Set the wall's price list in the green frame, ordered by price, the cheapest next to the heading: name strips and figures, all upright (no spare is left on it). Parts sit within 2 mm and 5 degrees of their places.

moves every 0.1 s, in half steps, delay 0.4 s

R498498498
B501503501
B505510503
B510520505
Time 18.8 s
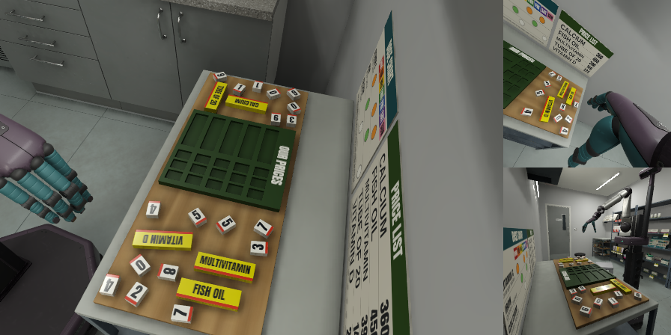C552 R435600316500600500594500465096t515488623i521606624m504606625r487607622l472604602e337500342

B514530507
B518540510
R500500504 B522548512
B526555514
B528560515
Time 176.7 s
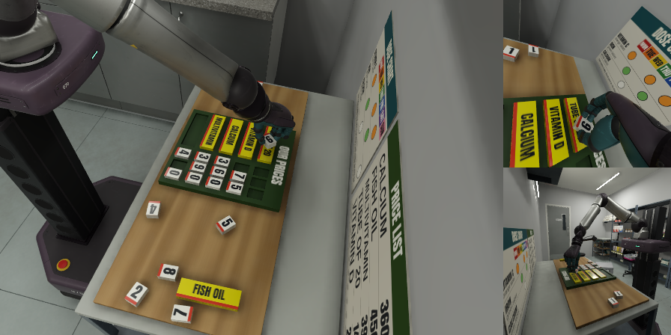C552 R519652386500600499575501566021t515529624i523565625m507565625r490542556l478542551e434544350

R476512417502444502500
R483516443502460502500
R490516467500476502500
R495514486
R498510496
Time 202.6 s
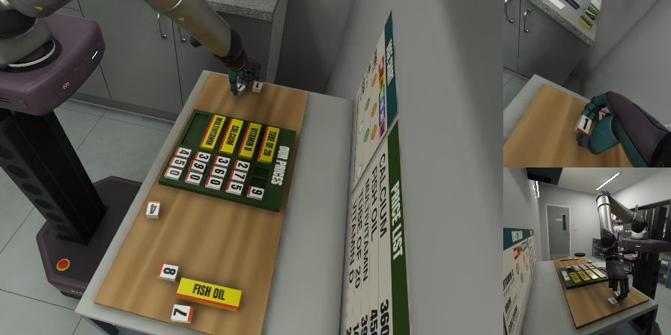C552 R501663452500600500544500590031t515525624i524571625m506571625r490540563l479539557e456546378

R509444432500532500500
R517460399502548500500m499490497r500501497l500501498
R521480369502564500500
R526490351500572500500
R526496341500576500500r500501498l500501498
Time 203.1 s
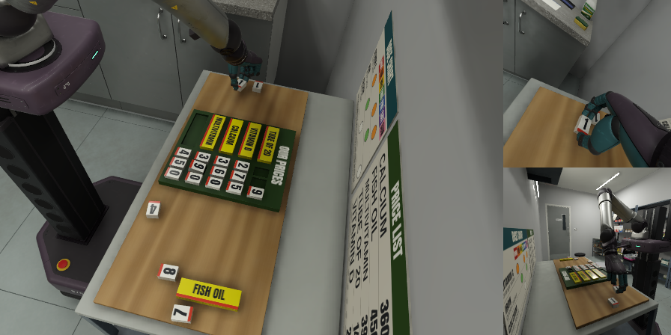C552 R501656449500600500549500587031t515525624i524571625m507570625r490540560l479540554e453541377

R526498339498578500500
R526498339498580500500
R526498339498578500500r499502499
R528498339498578500500
R526500341498576500500e503488524
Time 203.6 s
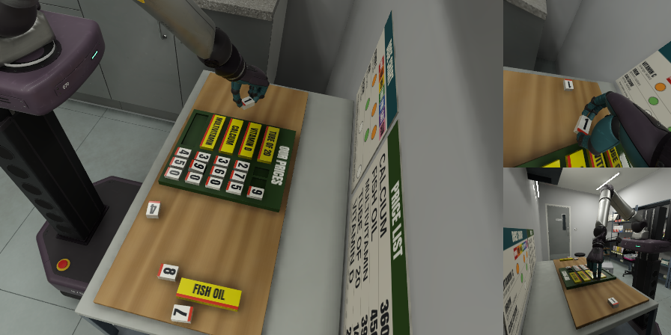C552 R507652419500600501585500552031t515525624i524571625m506570625r490542556l478542551e441530372

R525502355498570498500e513494529
R520506375498562498500e519502529
R515512407498546498500
R509516438498532500500
R506516466
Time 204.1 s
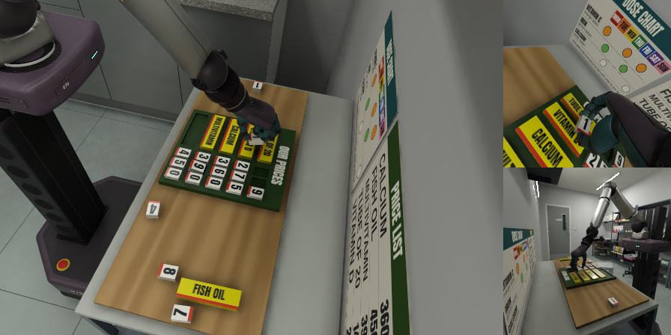C552 R513652387500600500600500500031t515525624i524571625m506570625r489543556l478542551e439526376

R503512486
R500508496500502500500
hold
hold
R498498500
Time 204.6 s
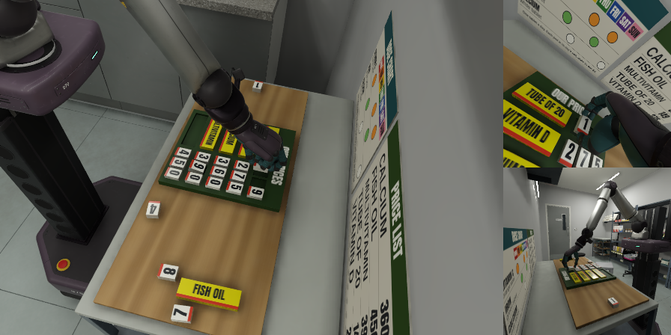C552 R516655373500600500598500478031t515525624i524571625m506570625r489543556l478542551e443528379

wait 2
R498504502
R498508502
R498512502
R498514500
R498514500
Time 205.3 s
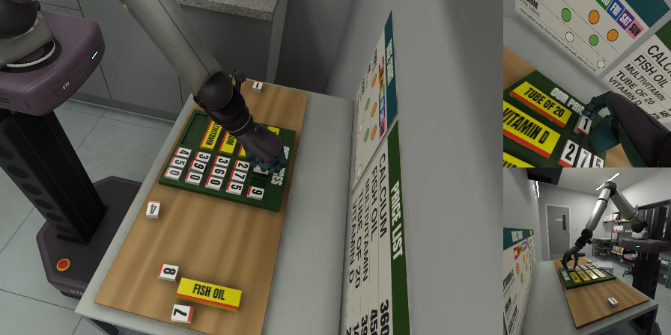C552 R516656373500600500597500478031t515525624i524571625m506570625r489543556l478542551e443529379

R498512500
R498510500
R498506500
hold
hold
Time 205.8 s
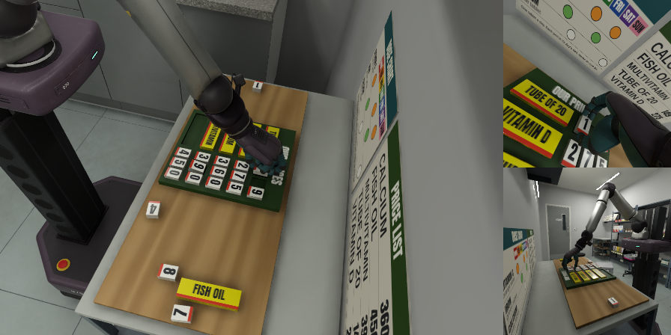C552 R516659374500600500597500478031t515525624i524571625m506570625r489543556l478542551e444530378

R498500500
hold
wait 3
R498496500t500513497i499493499m500493499
Rt500505499i500498499m500498499
Rt500499500i500501500m500501500
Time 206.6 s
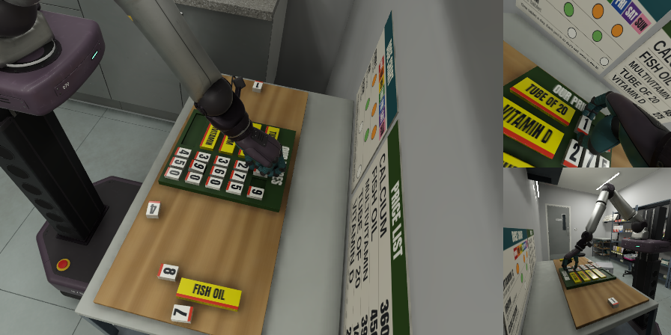C552 R516660374500600500597500478031t515525624i524571625m506570625r489543556l478542551e445531377

Rt500497500i500503500m500502500
Ri500502500m500502500
hold
Ri500499500
R500498498
R502498498
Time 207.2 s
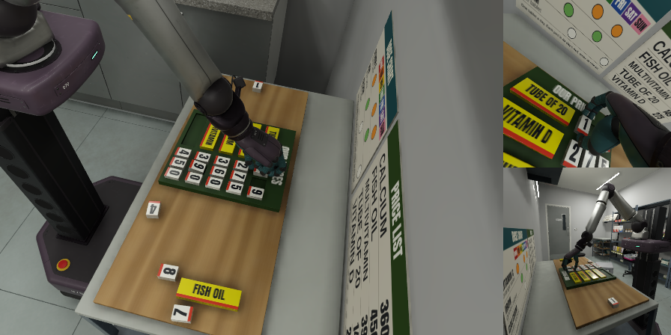C552 R516660374500600500597500478036t515523624i524573625m506573625r489543556l478542551e445531377

R502496498
R500492500t500499500i500501500r500498502l501498502
R500486500
R498482500t500499500r500499504l500499503
R498476500m500501500r500499503l500499503
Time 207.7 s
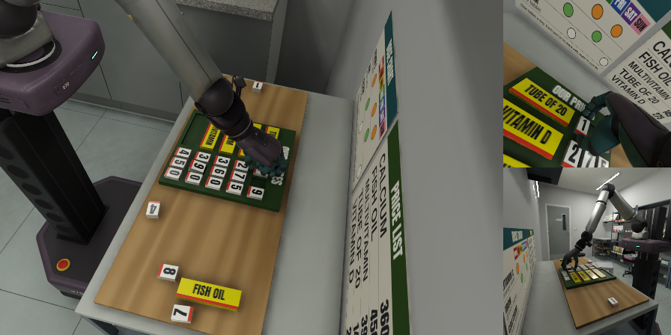C552 R517660373500600500597500478036t515522624i524572625m506573625r489543556l478542551e445531377

R494474498t500495500i500504500m500504500
R484474493500508500500m500504500r501498504l501499505
R469480486500518500500
R435486473500540500500r500499503
R404492457500560500500i500501500m500501500r500500502
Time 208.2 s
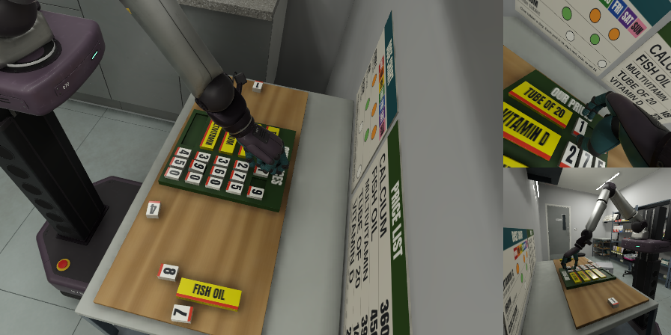C552 R517656373500600500598500478039t515520624i524574625m506574625r490541560l478539555e443529379

R375496446500578500500r500500502l500500501
R359498437500588500500e487470561
R351498432498594500500r500501501e489476556
R347498430498596502500r500501501
R345500432498596502500
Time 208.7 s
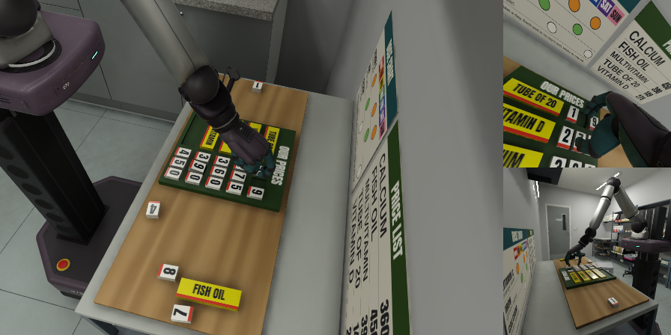C552 R504653368500600501587500451047t515516624i524578625m506578625r490539564l479539559e440523387

R347502434500594502500
R359506439500586502500
R378512448500576502500
R408518459500558502500
R437522473500540502500
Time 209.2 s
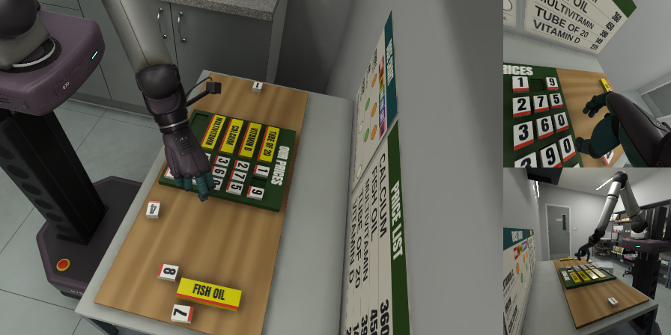C552 R474653354501600500539500408047t515516624i524578625m506578625r490540566l479539559e438518395

R463518484
hold
hold
hold
hold
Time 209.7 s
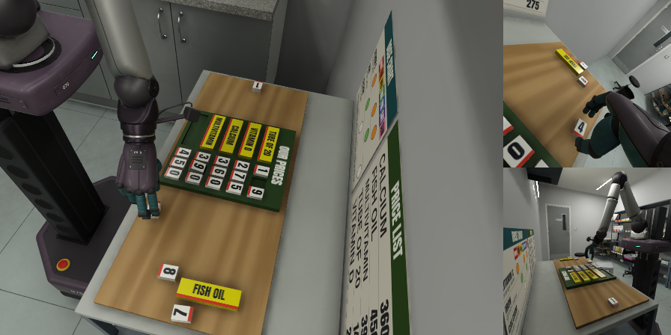C552 R456656345500600500500500400047t515516624i524578625m506578625r490540566l479539559e440520394

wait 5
R500518502
R500532502
R500538502
R500530500t500505500i500495500m500494500
Rt500511500i500488500m500488500
Rt500511500m500488500
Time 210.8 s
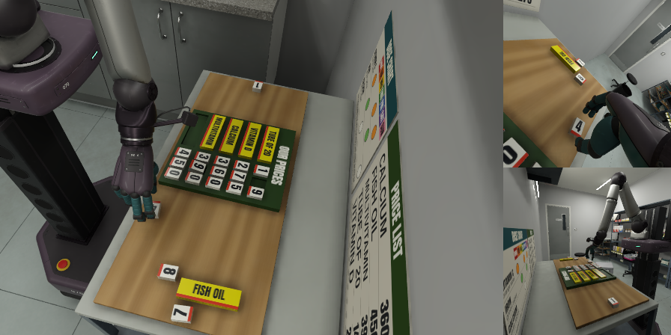C552 R456658345500600500500500400047t515516624i524578625m506578625r490540566l479539559e442522393

R498502500t501502500i500499500m500499500
Rt501509498i499499499m500498498r500500498l500501498
Rt502517496i499495498m499495497r500500497l501500497
R498498500t502519495i499492498m499492497l501501497
R498488500t501518496i499490498m500490497r500500497l501501497
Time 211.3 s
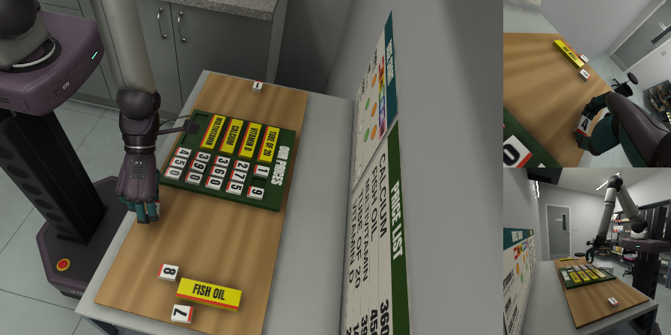C552 R456663345500600500500500400033t515522624i524570626m507570626r490540566l479539559e445526392

R500474500m500490497r500500497
R510454505500492498500l500500498
R528440509500482498500r499500497l500500498
R557444519500460500500
R589460529500442500500t501519495r500501497l500501498
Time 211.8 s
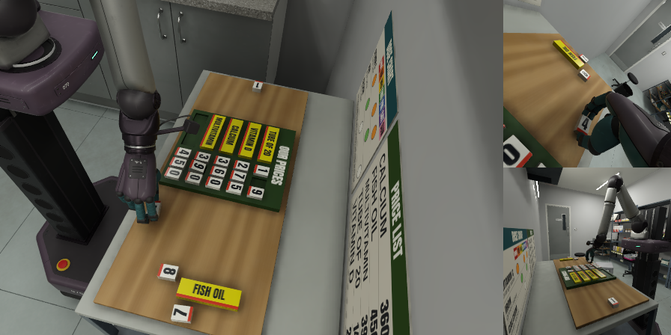C552 R456662346500600500500500400031t515524624i523570625m506570625r491540562l479540556e445526392

R614480538500422500500
R632492543500412500500
R638496547500408500500r499501498l500501498
R640498547500406498500
R640498549500404498500
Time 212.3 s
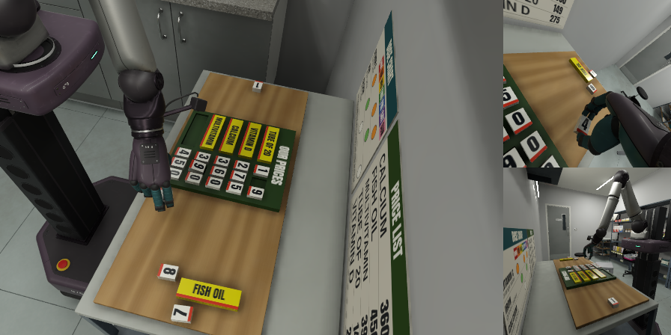C552 R468653350500600500528500404031t515524624i523570625m506570625r490541558l479541553e437518396

R638500547500406498500r500502499
R628502543500414498500
R610506536502426498500
R583512526502444498500
R555514517502462498500
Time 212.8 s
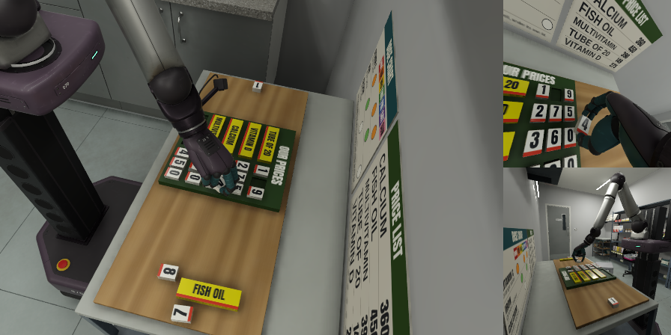C552 R497653360499600500581500441031t514524624i523570625m506570625r490542556l478542551e438521388

R530514510
R512512505502490498500
hold
R498504500
R498500500500500498500
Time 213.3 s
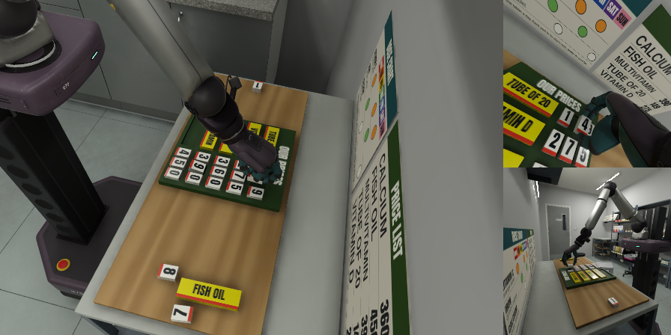C552 R513655365499600500597501475031t514524624i523570625m506570625r490543555l478542551e440527376

R498500500
hold
hold
R498504500
R500508500
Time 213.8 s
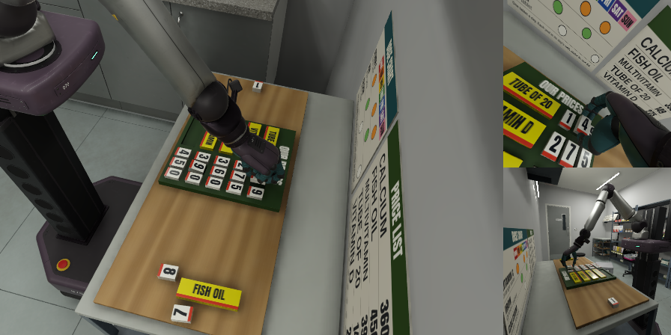C552 R514656366500600500598500478031t514524624i523570625m506570625r490543555l478542551e440529373

R500514498
R500514498
R498514500
R498512500
R498510500
hold
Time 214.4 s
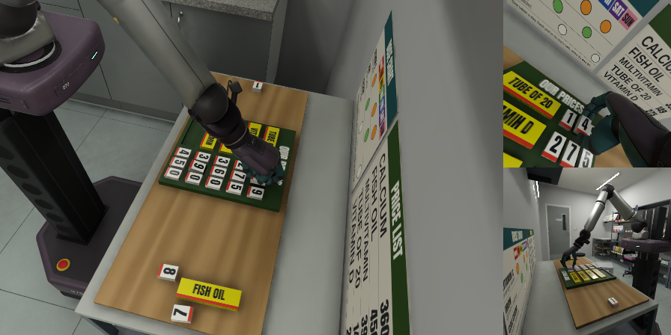C552 R514657366500600500597500478031t514524624i523570625m506570625r490543555l478542551e441530372

R498504500
hold
hold
Rm500492498
hold
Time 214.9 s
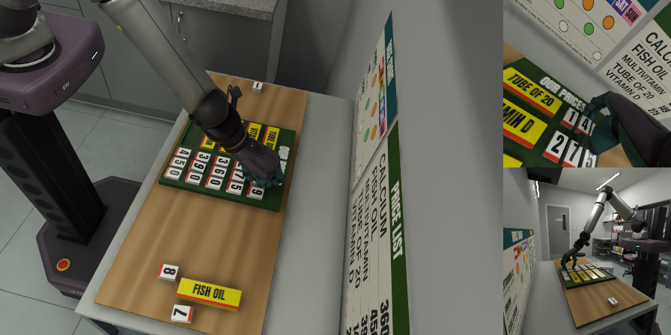C552 R514660365500600500597500478031t514524624i523570625m506570625r490543555l478542551e442532371

hold
R498496500
R498494500t501514497i500494499m499493498
Rt500505499i500498499m500498499
Rt500499500i500501500m500501500
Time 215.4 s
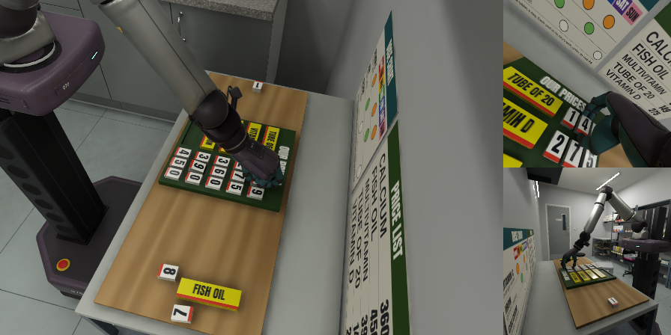C552 R514660365500600500597500478031t514524624i523570625m507570625r490543555l478542551e442532371

Rt500497500i500503500m500503500
hold
hold
Ri499500500
R500498500t500498500i500499500
R502498500
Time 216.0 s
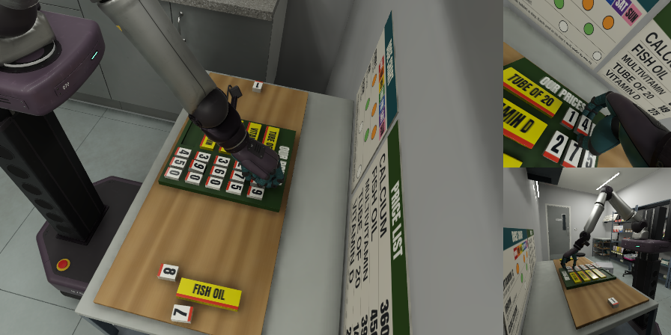C552 R514660365500600500597500478035t514522624i524572625m506572625r490543555l478542551e442532371

R502496500
R500492500m500501500
R500486500i500501500r500499502l500499501
R498480500t501500500r500498506l501498505
R498476500i500502500r500498504l500498504
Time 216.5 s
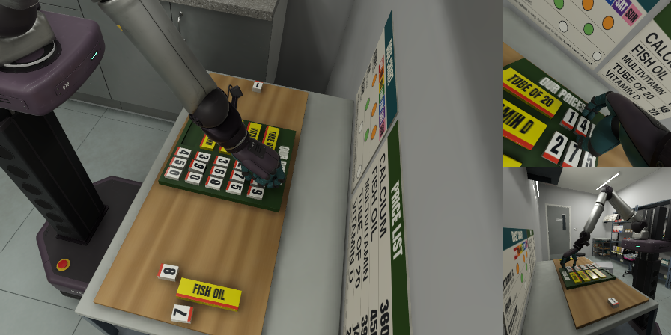C552 R515660365500600500597500478037t514520624i524572625m506573625r490543555l478542551e442532371

R498472498500502500500t501496500i500505500m500504500r500498507l501498506
R493476488500508500500
R487482473500518500500r500499505l501500504
R477488445500536500500r500500502l500500502
R464494416500556500500r500500502
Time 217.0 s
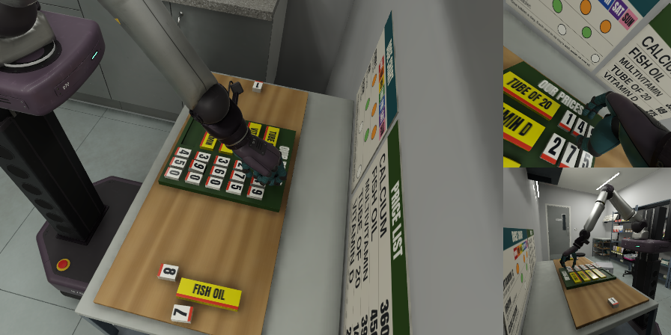C552 R515656365500600500597500478040t515520624i524574625m506575625r490541561l478540555e441529373

R455496394500572500500r500500501l500500501
R448498379500584500500
R446500373498588502500
R446500371498588502500
R448496371498586500500
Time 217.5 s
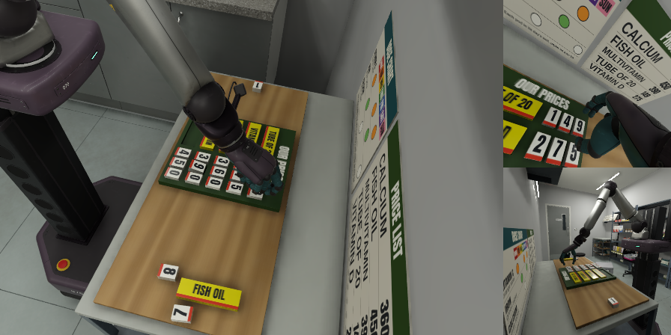C552 R511654356500600500590500457047t515516624i524578625m506578625r490540566l479539559e441527378

R450492371498586500500e605634641
R451492369496588500500e602668621
R452492371496588500500e590688583
R456496382496582500500
R457504394496572500500
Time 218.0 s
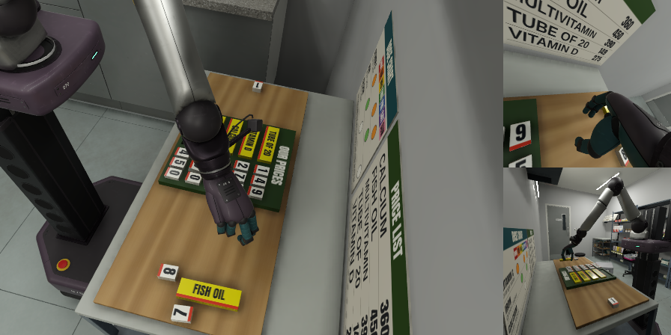C552 R500655328500600502544502410047t515516624i524578625m506578625r490540566l479539560e458538404

R466514418498556502500
R475520443498540502500
R484518467500524500500
hold
R494504494500504500500
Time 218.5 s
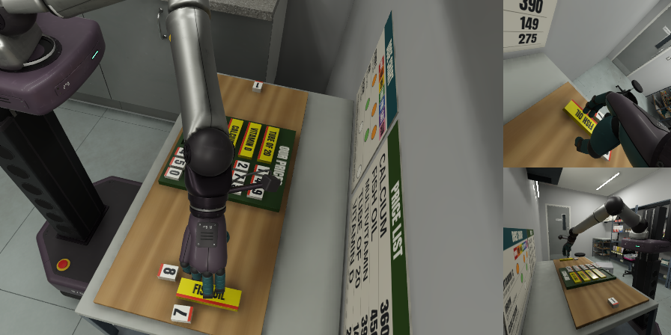C552 R492654306500600500495500400047t515516624i524578625m506578625r490540566l479539560e470565413

hold
hold
hold
R498514500
R498530500
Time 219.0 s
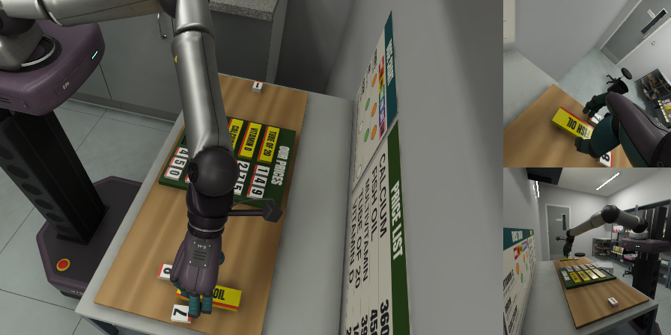C552 R490657300500600500481500402047t515516624i524578625m506578625r490540566l479539560e472575408

R498536500
R498530500t500505500i500495500m500494500
Rt500511500i500489500m500488500
Rt500511500i500489500m500488500
Rt500503500i500499500m500499499
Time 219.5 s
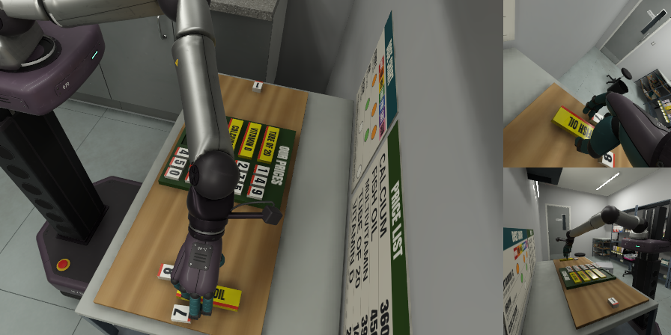C552 R490661300500600500481500402047t515516624i524578625m506578625r490540566l479539560e472577408

R500500502t501509498i499498499m500497498r500500498l500500498
Rt501517496i499495498m500494497r500500497l501500497
R498498500t501518495i499492498m499491497
R498488500t502518495i499490498m499490497r500500497l501501497
R498474500500498500500m499489497r500500497
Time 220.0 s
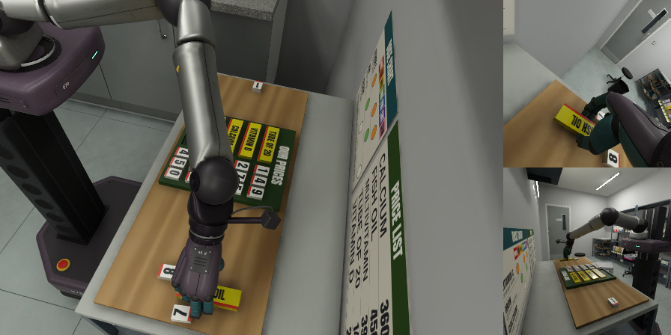C552 R490663300500600500481500402033t515523624i524571625m506571625r490540566l479539559e472579408

R498452506500492500500l500500498e495464512
R495438516500480500500m500490497r500500497l500500498e491440516
R492444532500460500500
R490460548500440498500t501518495r500501497l500501498
R487482555500432500500
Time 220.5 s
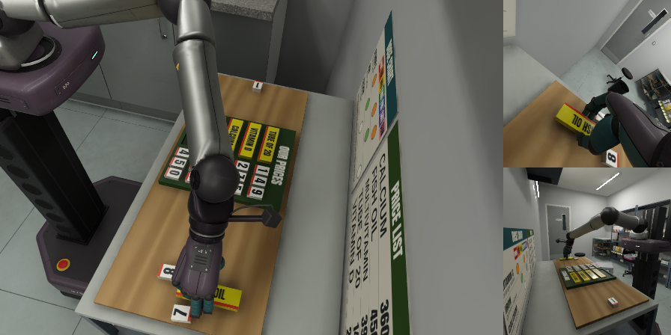C552 R490660300500600500482500402031t516524624i523570625m506570625r490540561l479540555e472576408

R487494555500430500500
R487500553500434500500r500501498l500501498
R489498550500438500500
R492494546500442500500
R496490544500444500500t500518495r499501499
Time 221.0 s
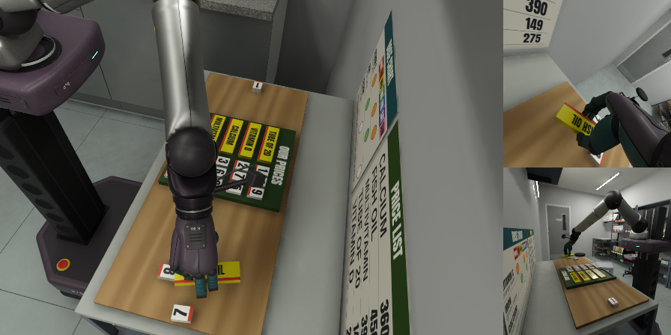C552 R489653308500600500514500401031t516524624i523570625m506570625r490541558l479541553e467556408

R498492546500442498500
R497494554500434498500
R493496562500424498500
R490496570502414498500
R490498576502408498500
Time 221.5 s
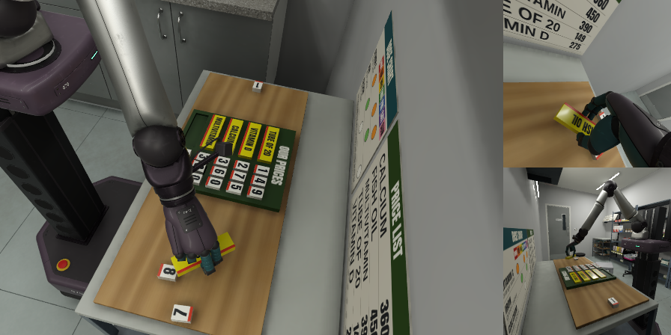C552 R486653317499600500553501415031t515524624i523570625m506570625r490542556l478542551e443528380

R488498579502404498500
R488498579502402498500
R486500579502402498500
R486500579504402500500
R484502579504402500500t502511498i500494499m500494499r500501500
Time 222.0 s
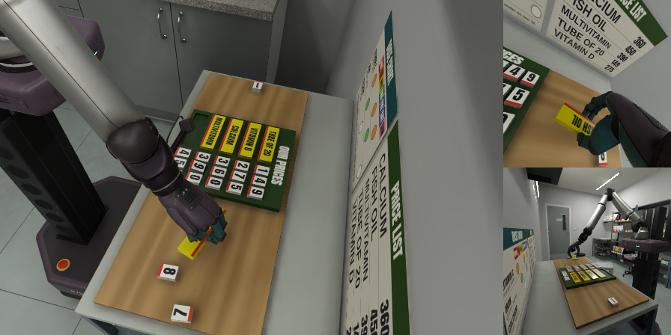C552 R485652330499600499590500456031t515524624i523570625m506570625r490542556l478542551e417525355

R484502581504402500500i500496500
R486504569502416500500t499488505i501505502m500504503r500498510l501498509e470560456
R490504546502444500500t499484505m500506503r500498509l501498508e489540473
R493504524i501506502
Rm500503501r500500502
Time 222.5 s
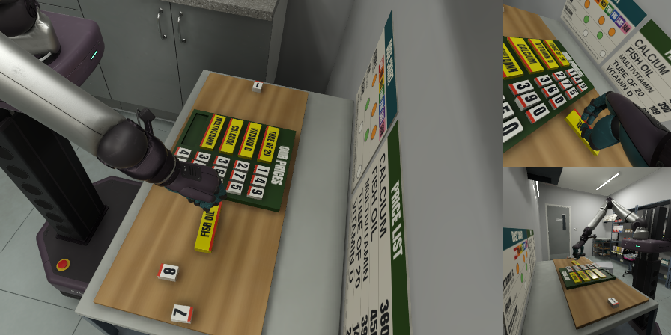C552 R483652345500600499597500523002t516543619i523560623m506560622r490542556l478542551e397535339

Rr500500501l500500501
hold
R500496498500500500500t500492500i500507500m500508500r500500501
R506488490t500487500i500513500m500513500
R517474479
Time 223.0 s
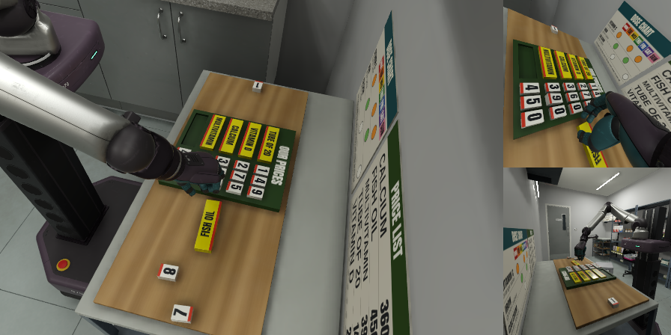C552 R481652352501600500585500552022t515528624i524566626m506565625r490540565l479539559e393543333

R532456464
R540446452
R538450456
R528464469
R515480485
hold
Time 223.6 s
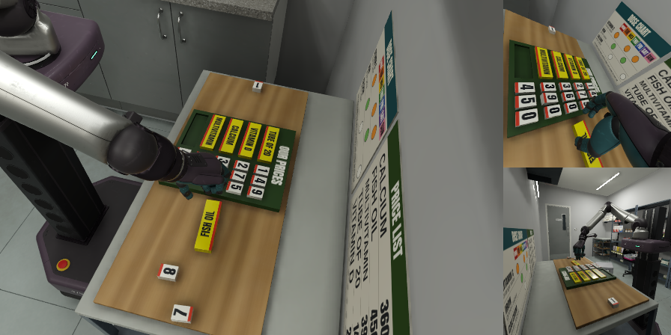C552 R485648348501600500585500552048t515516624i524578626m506578625r490540566l479539560e394542334

hold
hold
R498504500500508500500t500501500i500499500
R496510496500516500500
R492524492502534500500
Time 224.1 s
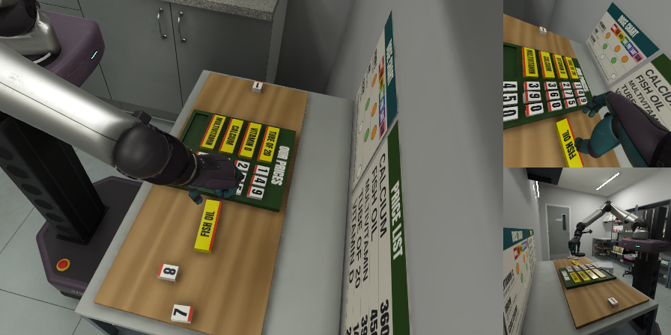C552 R490642343500600500585500552048t515515624i524579626m506578625r490540566l479539560e395541334

R491536486500550500500
R489548481500564500500
R489552479500572500500
R489550481500568500500
R489542481498562500500
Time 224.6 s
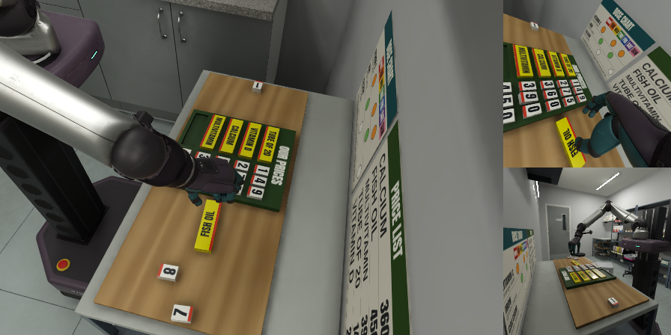C552 R489646342500600500592500539047t515516624i524578626m506578625r490540566l479539560e395540335

R491532488498546500500
R492522492498532500500
R496512496
R498504498498508500500
hold
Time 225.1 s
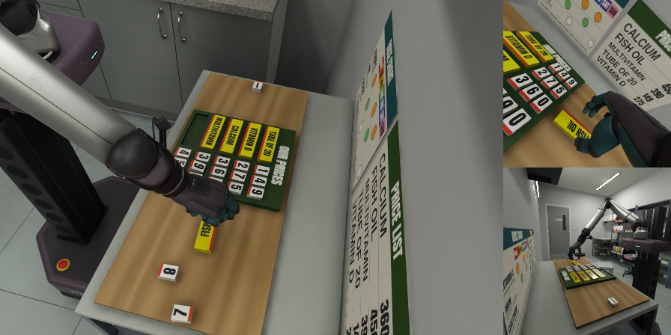C552 R487655338500600501600500494047t515516624i524578626m506578625r490540566l479539560e404535341

hold
R498500502
hold
R498508502
R498524502
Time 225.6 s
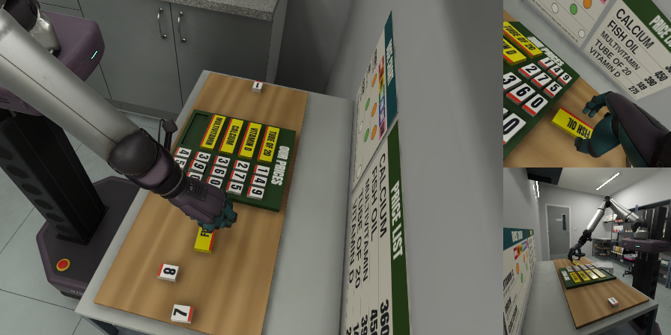C552 R487657337500600500599500487047t515516624i524578626m506578625r490540566l479539560e407534342

R498534502
R498534502
R498522500t500512500i500488500m500488500
R498512502
Rt500504500i500495500m500495500
Rt500505499i499499499m500500499r500500499l500500499
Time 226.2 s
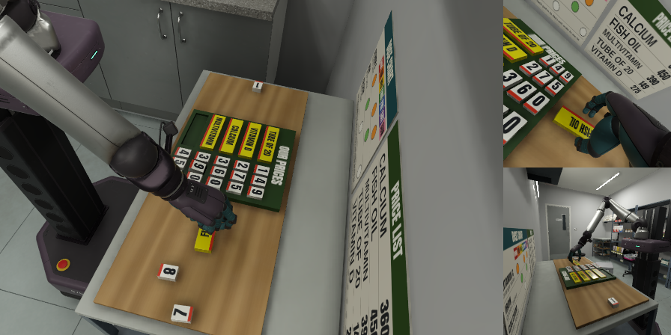C552 R487660337500600500599500487047t515516624i524578626m506578625r490540566l479539560e408536341

Rt501513497i499495498m500497498r500500497l500500497
Rt502519495i499491498m500492497
R498492502i499491498r500500497l501500497
R500482502t502519495i499489498m500490497r500500497l501501498
R498462506500494500500l501501498
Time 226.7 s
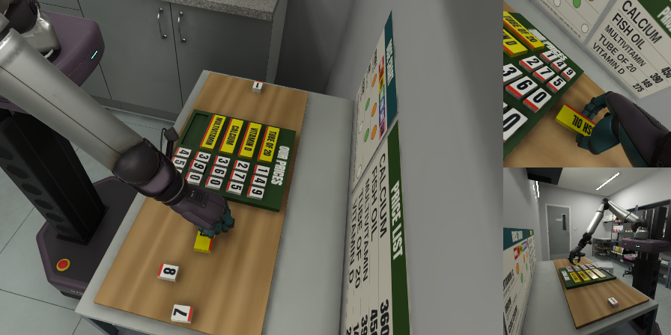C552 R487663337500600500599500487033t515523624i524571626m506571625r490540566l479539559e409539339

R497442512500486500500r500500497l500501498
R493438524500470500500t501519495l500500498
R490452542500450500500r500501497l500500498
R487472557502430500500
R484486569502416500500r500501498l500501498
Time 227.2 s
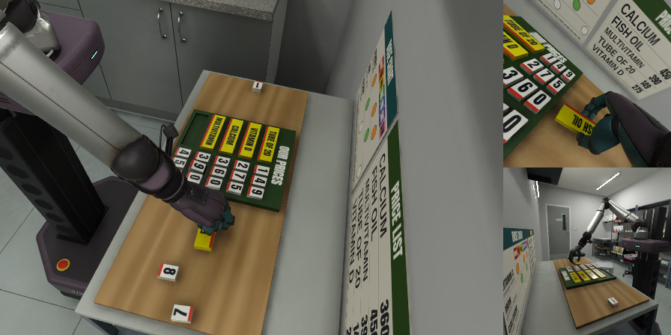C552 R487659338500600500599500489031t515524624i524570626m507570625r490540561l479540555e407536341

R484494573502406500500
R484496577500402500500t502519495r500501498
R484498579500402498500e498560466
R484498579500402498500e515552475
R484498579502402500500e531550480
